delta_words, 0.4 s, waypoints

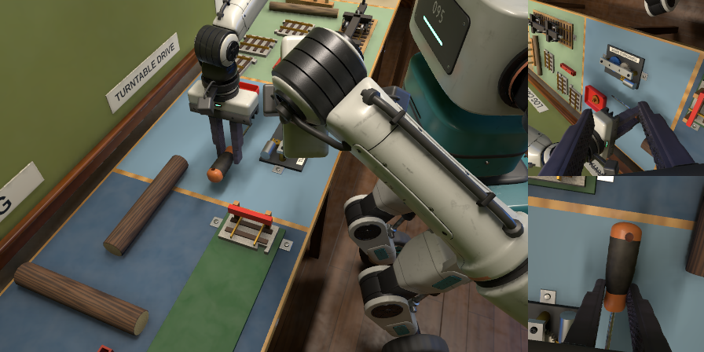R -86 604 626, 1 100 0, -93 0 37, 28. L 37 367 463, -2 71 71, 2 71 -71, 56. Base. Camera 1455, -1 73 68, 100 2 0

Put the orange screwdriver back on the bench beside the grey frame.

R left 1 down 35 tipaway 0 close 27 L right 0 tipaway 0 B500500500
